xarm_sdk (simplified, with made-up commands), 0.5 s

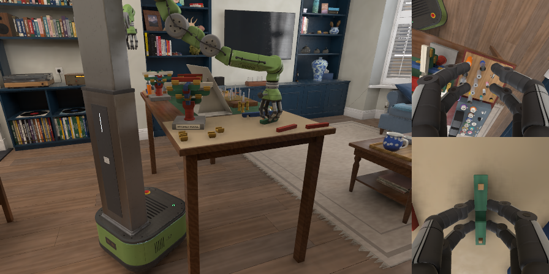R 366 -623 845, 0 0 -100, 28 96 0, 13, tips 18 -14 146, 18 16 146, -18 15 146, -18 -15 145. L 482 572 1200, 0 0 -100, 27 96 0, 30, tips 18 23 146, 18 -23 146, -18 -23 147, -18 23 147. Base. Camera -766 -1085 1158, 75 57 -33, 60 -80 -1
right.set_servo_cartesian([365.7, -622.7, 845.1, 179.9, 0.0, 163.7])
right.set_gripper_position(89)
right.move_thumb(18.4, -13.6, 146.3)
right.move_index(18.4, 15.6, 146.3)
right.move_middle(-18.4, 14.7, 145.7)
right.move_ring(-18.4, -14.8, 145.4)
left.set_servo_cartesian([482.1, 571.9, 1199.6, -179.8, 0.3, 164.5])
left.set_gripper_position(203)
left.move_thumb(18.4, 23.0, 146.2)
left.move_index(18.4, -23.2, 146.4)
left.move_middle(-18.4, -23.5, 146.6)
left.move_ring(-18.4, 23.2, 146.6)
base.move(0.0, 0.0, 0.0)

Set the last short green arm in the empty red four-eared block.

right.set_servo_cartesian([374.0, -613.0, 874.8, 179.9, -0.1, 163.2])
right.set_gripper_position(0)
right.move_thumb(18.4, -4.3, 142.8)
right.move_index(18.4, 1.6, 140.3)
right.move_middle(-18.4, 3.3, 141.4)
right.move_ring(-18.4, -3.0, 141.5)
left.set_servo_cartesian([482.0, 571.7, 1199.7, -179.8, 0.3, 164.5])
left.set_gripper_position(202)
left.move_thumb(18.4, 22.4, 146.1)
left.move_index(18.4, -22.5, 146.4)
left.move_middle(-18.4, -22.9, 146.5)
left.move_ring(-18.4, 23.1, 146.5)
